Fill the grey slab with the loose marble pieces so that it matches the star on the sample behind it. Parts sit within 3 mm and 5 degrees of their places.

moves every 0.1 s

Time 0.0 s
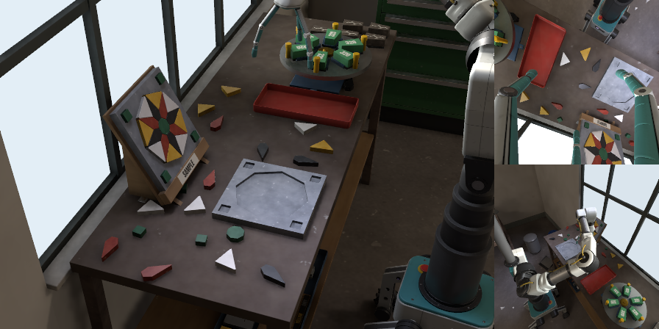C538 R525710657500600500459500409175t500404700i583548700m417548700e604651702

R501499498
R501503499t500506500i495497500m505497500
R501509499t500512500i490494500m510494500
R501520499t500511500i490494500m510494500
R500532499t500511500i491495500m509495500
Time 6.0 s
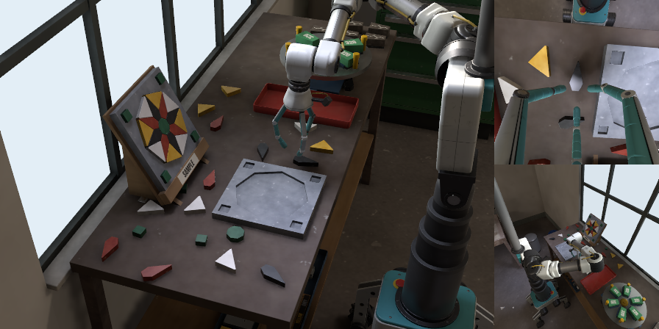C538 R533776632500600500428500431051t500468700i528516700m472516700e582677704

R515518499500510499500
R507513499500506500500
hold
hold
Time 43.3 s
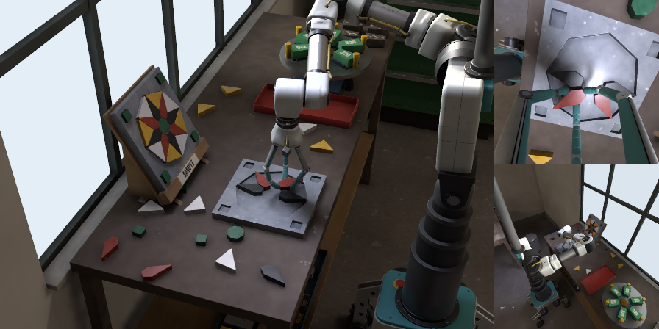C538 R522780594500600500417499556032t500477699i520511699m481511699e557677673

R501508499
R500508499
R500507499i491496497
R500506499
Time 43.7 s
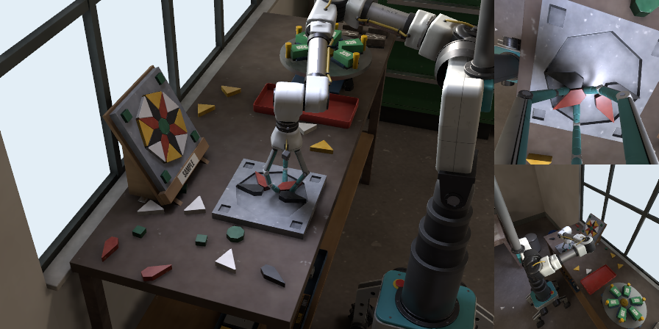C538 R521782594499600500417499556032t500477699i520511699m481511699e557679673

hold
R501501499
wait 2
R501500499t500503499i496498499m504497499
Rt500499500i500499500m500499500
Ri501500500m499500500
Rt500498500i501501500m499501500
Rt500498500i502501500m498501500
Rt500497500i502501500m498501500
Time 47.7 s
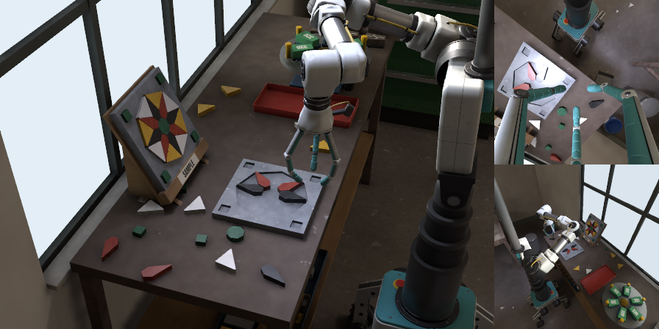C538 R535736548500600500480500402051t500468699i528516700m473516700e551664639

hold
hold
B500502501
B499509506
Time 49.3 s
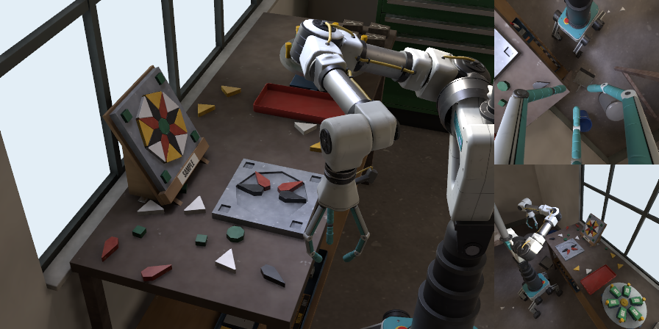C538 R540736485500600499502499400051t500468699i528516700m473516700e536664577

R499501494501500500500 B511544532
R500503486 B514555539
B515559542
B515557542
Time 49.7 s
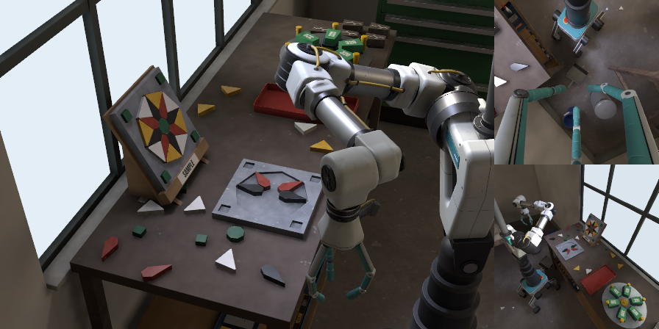C538 R538736454500600500513500401051t500468699i528516700m473516700e525665542

B513548538
R501497506 B510535529
B506520518
hold
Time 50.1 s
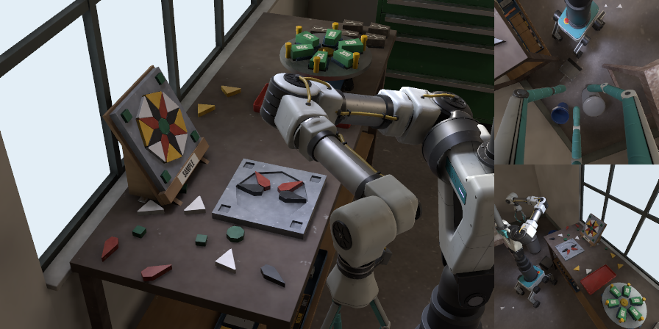C538 R540737427500600501521501402051t500468699i528516700m473516700e518664519

hold
hold
hold
hold
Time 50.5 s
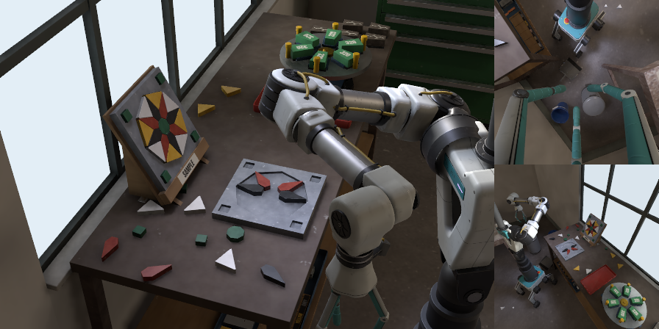C538 R539736432500600499521500402051t500468699i528516700m473516700e518664521

hold
hold
hold
hold
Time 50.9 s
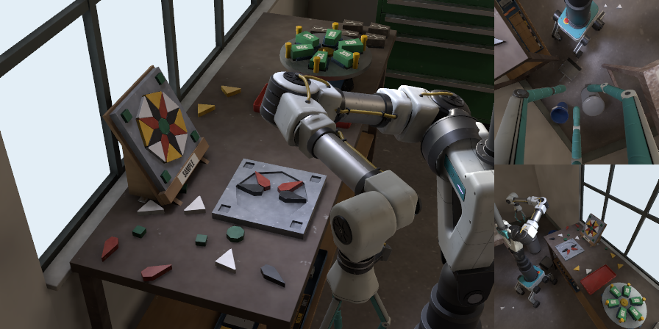C538 R540736429500600500521500402051t500468699i528516700m473516700e518664519

hold
B500500500
hold
Re499503500
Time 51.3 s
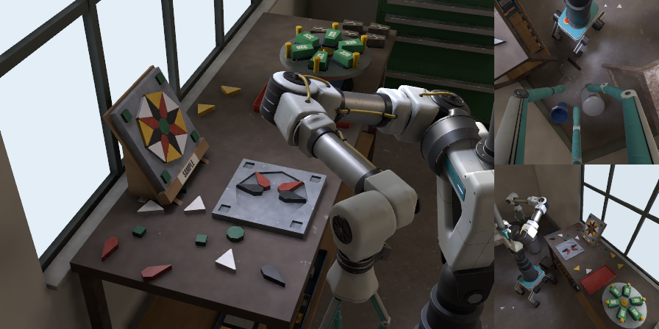C538 R540736430500600500521500402051t500468699i528516700m473516700e518664519

R501498499e499505500
Re498508500
Re498509499
Re497511499
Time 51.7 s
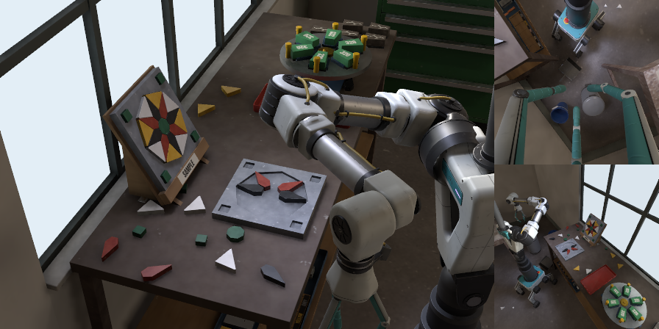C538 R539736430500600500521500402051t500468699i528516700m473516700e518666519

Re497512498
Re497513498
Re496516498
Re495517498
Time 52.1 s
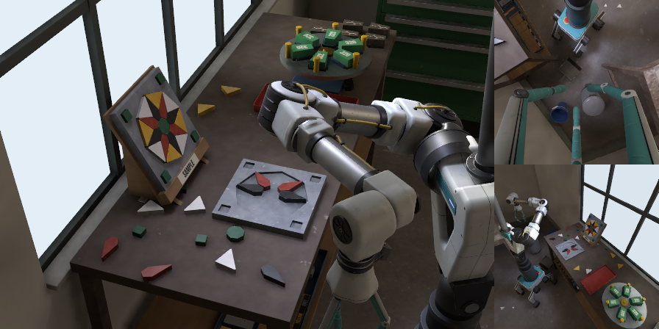C538 R540736430500600500521500402051t500468699i528516700m473516700e517670518

R502498499e496516496
Re495517496
Re495517496
R501499500e494518496
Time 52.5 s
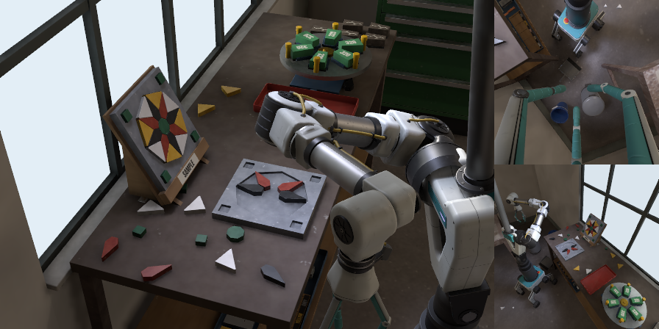C538 R540736430500600500521500402051t500468699i528516700m473516700e515675517

Re495516496
Re494518496
Re494519495
Re493521494
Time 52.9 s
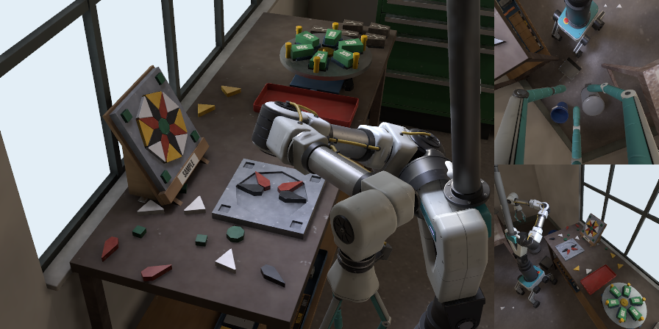C538 R540736430500600500521500402051t500468699i528516700m473516700e514680516

Re493521493
R502500499e494519493
Re495516494
Re495514496
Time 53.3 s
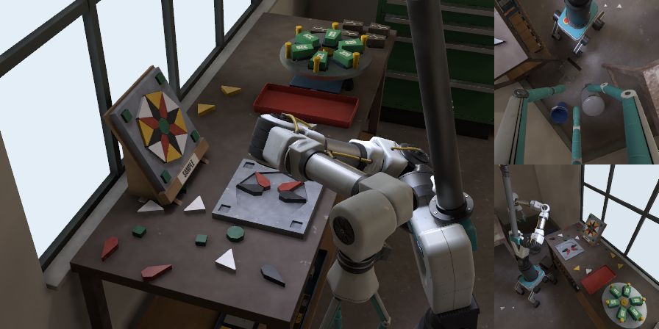C538 R540736430500600500521500402051t500468699i528516700m473516700e512686513

Re495513497
R501500500
Re496509498
hold
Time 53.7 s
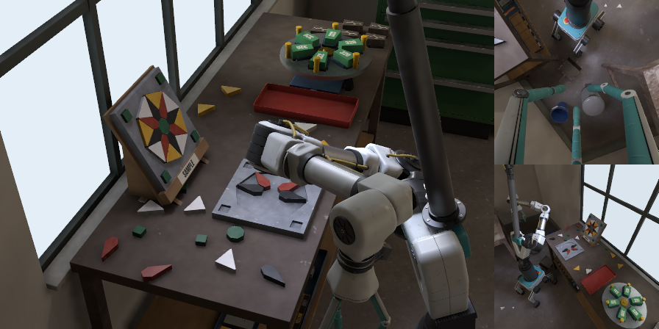C538 R540736430500600500521500402051t500468699i528516700m473516700e511689512

hold
hold
R502500499
hold
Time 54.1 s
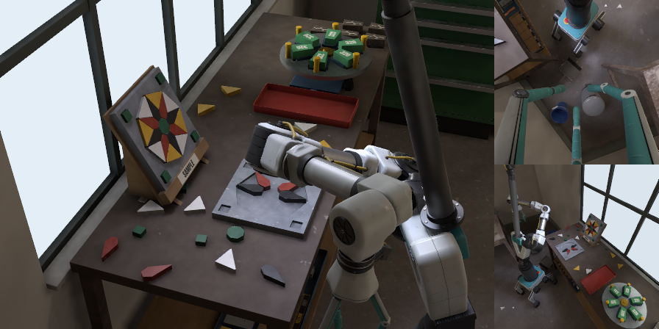C538 R540736430500600500521500402051t500468699i528516700m473516700e511689512

hold
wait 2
R495501506t500501500i498499500m503499500e498496511
R489503513500502500500t500506499i492496498m508495498e498489523
R478506525500505500500t500502500i498499500m502498500e498481540
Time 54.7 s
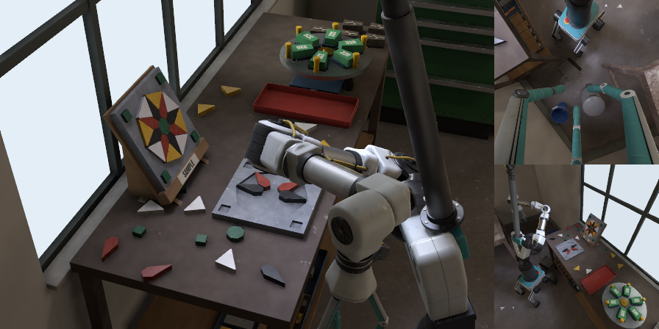C538 R538737431500600500521500402044t500470699i525514699m476514699e511688514

R469509536500509500500m498501500e494485550
R461511545500513500500i503502501e488495557
R456513550500516500500e483507560
R453513553500518500500e483512561
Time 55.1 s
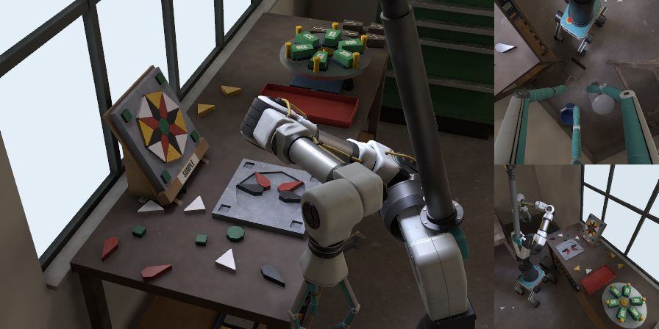C538 R527740443500600500509500400046t500470699i526515699m475515699e508685531

R453514554500519500500e487512561
R452514555501519500500e489515560
R452514555501520500500e492517560
R452514554501521500500e495517557
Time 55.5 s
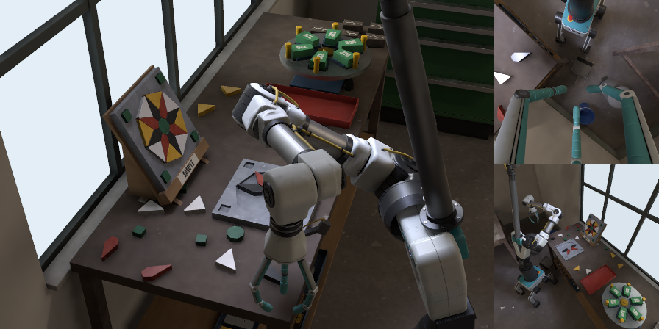C538 R514744458500600500491500400046t500470699i526515699m474515699e504689550

R452514554501521500500e498517555
R452514554501522500500e501517553
R452515554501522501500e502518550
R452515554500523501500e504518549
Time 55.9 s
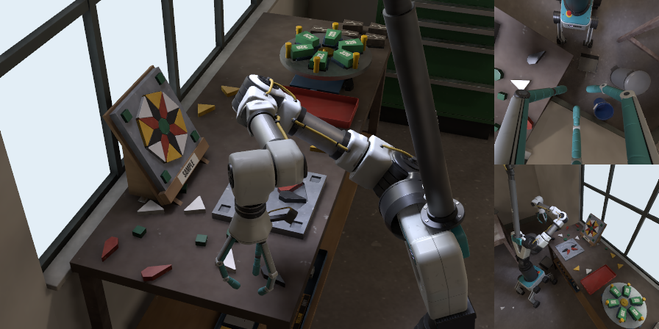C538 R498748475500600500468500405046t500470699i526515699m474515699e504693567

R452514554500523501500
R452513554500523500500
R452512554501522500500
R453513554501523500500
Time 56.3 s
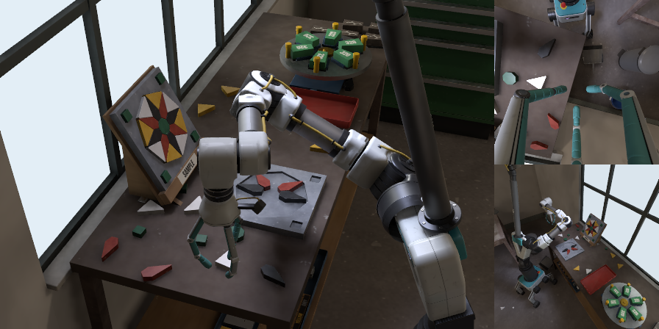C538 R480754495500600499443500418046t500470699i526515699m474515699e506699581

R452514554501523501500e508517532
R452515554501523501500e509515530
R452514554501522501500
R452514554500522501500
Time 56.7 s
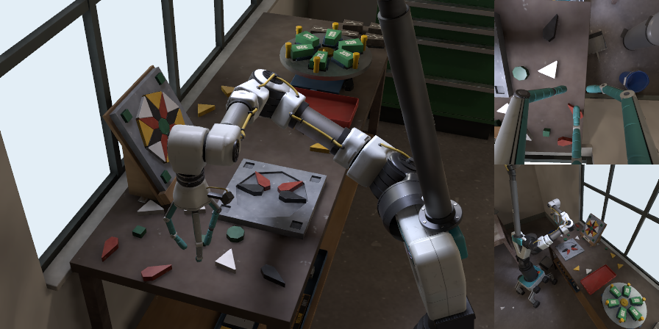C538 R465758512500600500425500434046t500470699i526515699m474515699e508704591

R451514554500522500500
R452514555500522501500
R453513554501521501500e502514511
R452514555501520501500e501510507
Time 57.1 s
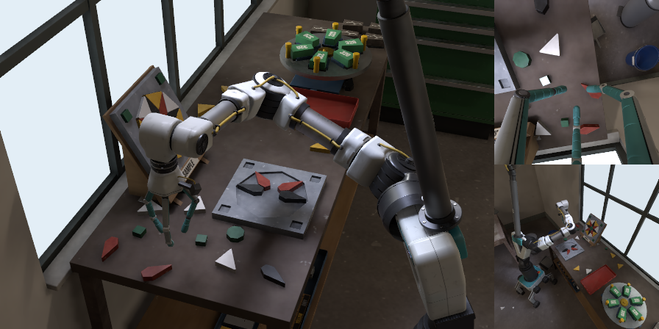C538 R449763529500600499411500454046t500470699i526515699m474515699e509709596

R452514554501520501500
R453515554501519501500
R454519552501519500500
R460525546501517500500
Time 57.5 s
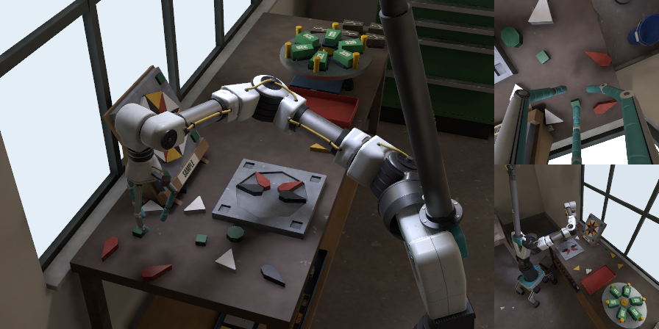C538 R433768546501600500404500474046t500470699i526515699m474515699e509712597

R468530536501515501500
R480531523501511501500
R490527512500508501500
R497517504
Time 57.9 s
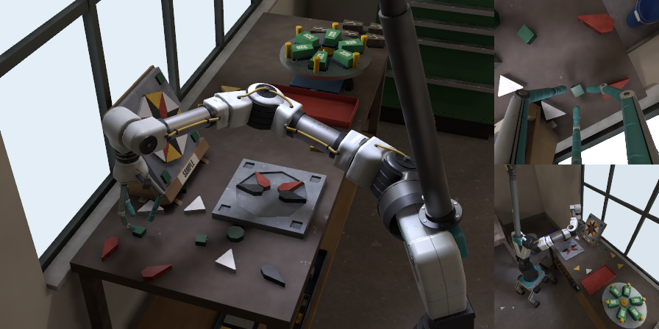C538 R424778556501600500401501488046t500470699i526515699m474515699e507717596

hold
R501502499
hold
hold
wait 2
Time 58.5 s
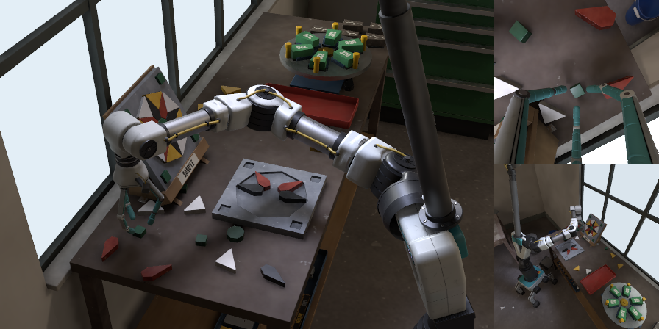C538 R424780556500600500401500489046t500470699i526515699m474515699e507718596

hold
R502498500
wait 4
R502500499
R502501499500501500500
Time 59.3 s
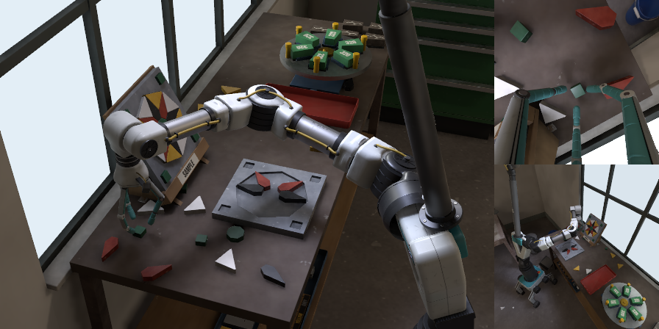C538 R424781556500600500401500489046t500470699i526515699m474515699e507718597

R502505499e499501499
R502507498
R502509498
R502510498
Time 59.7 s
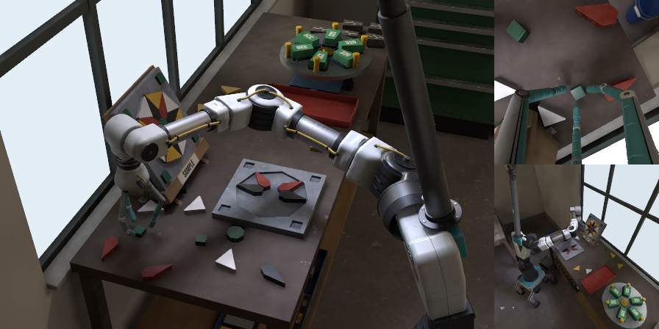C538 R425783556500600500400500490046t500470699i526515699m474515699e507718597

R501509499
R501508499
hold
hold
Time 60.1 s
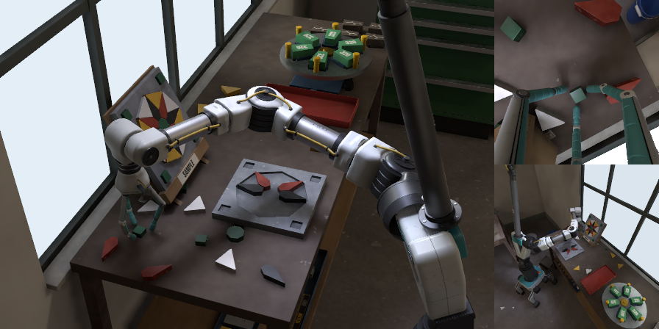C538 R425786556501600500400501490046t500470699i526515699m474515699e507720597

hold
Rt500502500i498498500m502499500
Rt500505500i496497500m504498500
Ri496497500
Rt500505500i496498500m504498500
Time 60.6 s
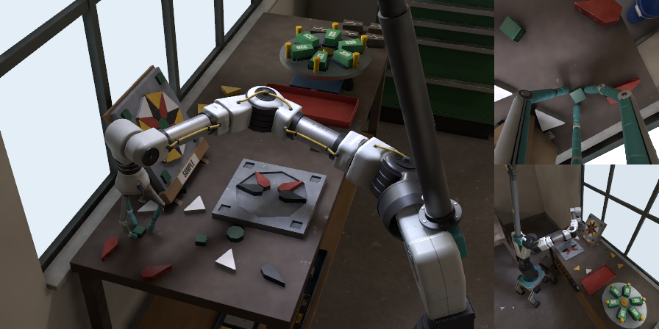C538 R425786556501600500400500490037t500475699i522512699m478513699e507720597

Rt500504500i496498500m504498500
Rt500505500i496498500m504498500
Rt500505500i496498500m503498500
Rt500501500i498499500m501499500
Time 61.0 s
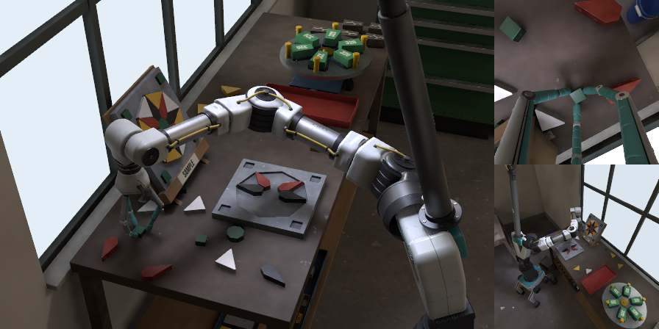C538 R425786556501600500400500490030t500480700i519511700m481512700e507720597

Rt500504499i493496498m507495498
Rt500506498i491495497m509494497
Rt500508498i490494497m510494497
Ri491495497
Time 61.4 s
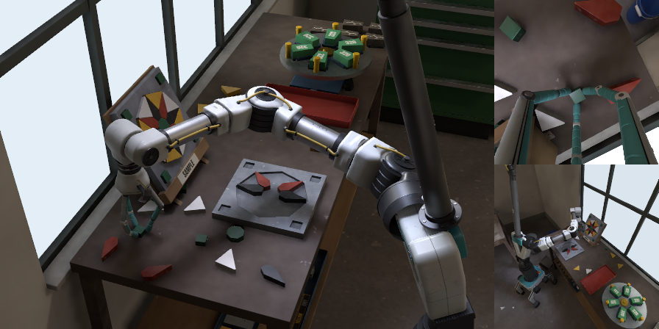C538 R424786556501600500400500490028t500480699i517510699m482511699e507720597

hold
hold
R502492500
R503485500
R508476502
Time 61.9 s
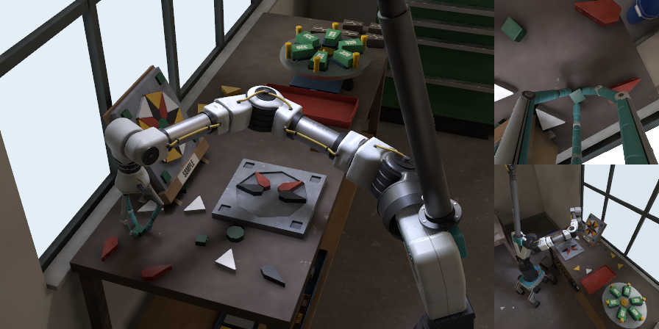C538 R425785556501600500400501490027t500480699i517510699m482511699e507719598

R517471504501499501500
R532473508
R546478513500498500500e528494534
R559486518500497500500e538497544
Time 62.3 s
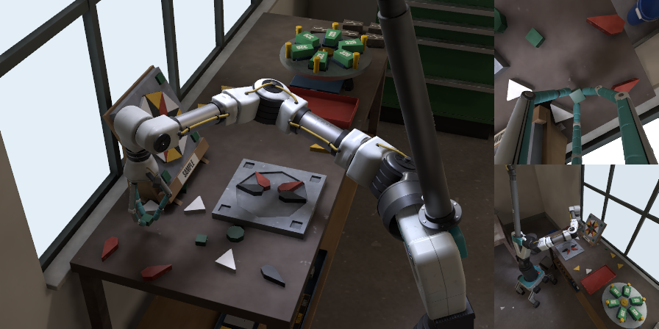C538 R432777558499600500401500489027t500480699i517510699m482511699e512717604

R567492520500496500500
R572496522500496499500
R573498522500496499500
R573499522500497499500
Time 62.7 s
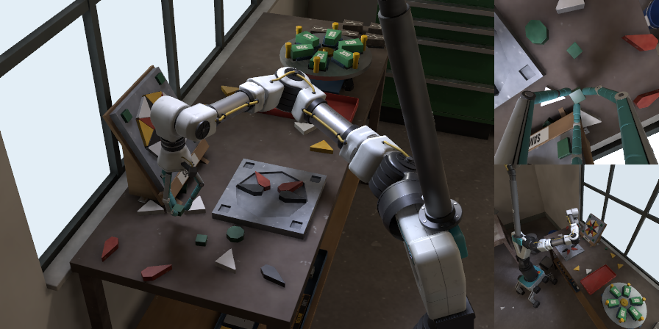C538 R453775566499600500401499485027t500480699i517510699m482511699e527718619

R572500521500497499500i492496498m509493497
R565502519500497499500e548514532
R556505516e543512526
R540508511500498499500
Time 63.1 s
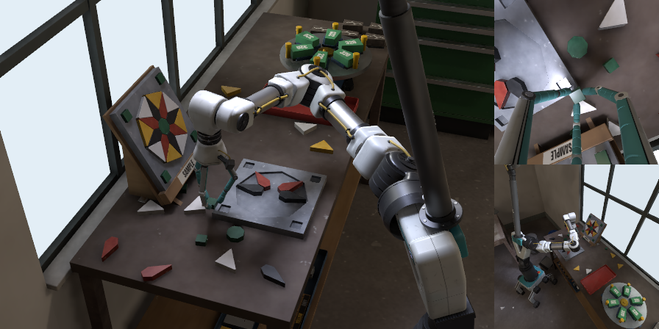C538 R472776572499600500402499482027t500480699i517510699m482511699e543722631

R526511506
R514509502
hold
hold
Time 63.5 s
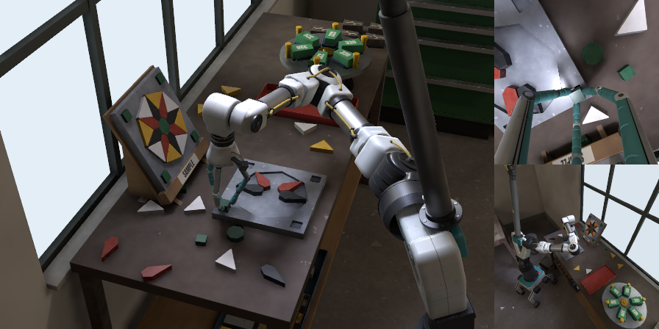C538 R480779574500600500402500481027t500480699i517510699m482511699e548724634

R501499499
hold
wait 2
R501500499500499500500
R501501499
